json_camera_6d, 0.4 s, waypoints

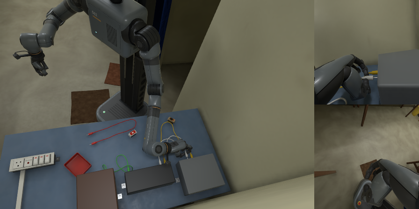R -644 -166 1046, 26 81 52, -68 -23 70, 6, tips 17 30 108, 25 62 109, 6 44 75, -13 40 67. L 169 283 1055, 49 60 64, -74 67 -5, 0, tips 16 -35 107, 25 -56 109, 6 -45 63, -13 -42 57. Base. Camera 1049, 15 -53 -83
{"right": {"position": [-0.644, -0.166, 1.046], "rotation": [-0.687, 0.537, -0.490, -0.677, -0.228, 0.699], "gripper": 0.006, "thumb": [0.017, 0.030, 0.108], "index": [0.025, 0.062, 0.109], "middle": [0.006, 0.044, 0.075], "ring": [-0.013, 0.040, 0.067]}, "left": {"position": [0.169, 0.283, 1.055], "rotation": [0.457, 0.446, -0.769, -0.743, 0.667, -0.055], "gripper": 0.000, "thumb": [0.016, -0.035, 0.107], "index": [0.025, -0.056, 0.109], "middle": [0.006, -0.045, 0.063], "ring": [-0.013, -0.042, 0.057]}, "base": [0.000, 0.000, 0.000]}

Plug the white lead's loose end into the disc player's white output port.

{"right": {"position": [-0.644, -0.166, 1.046], "rotation": [-0.687, 0.537, -0.490, -0.677, -0.228, 0.699], "gripper": 0.006, "thumb": [0.017, 0.030, 0.108], "index": [0.025, 0.062, 0.109], "middle": [0.006, 0.043, 0.075], "ring": [-0.013, 0.040, 0.066]}, "left": {"position": [0.170, 0.287, 1.053], "rotation": [0.457, 0.447, -0.769, -0.743, 0.667, -0.055], "gripper": 0.000, "thumb": [0.018, -0.041, 0.104], "index": [0.024, -0.050, 0.106], "middle": [0.006, -0.045, 0.063], "ring": [-0.013, -0.041, 0.057]}, "base": [0.000, 0.000, 0.000]}
